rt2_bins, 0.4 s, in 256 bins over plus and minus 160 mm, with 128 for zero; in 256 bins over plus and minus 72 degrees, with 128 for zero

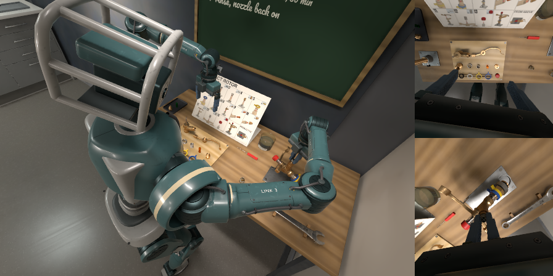R 579 -259 184, 1 0 -100, -24 -97 0, 12. L 407 160 302, -1 0 -100, 4 -100 0, 110. Base. Camera -73 -396 850, 46 50 -73, 78 -62 7

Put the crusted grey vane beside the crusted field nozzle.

0 125 129 147 128 128 128 254 128 128 128 128 128 128 0 128 128 128
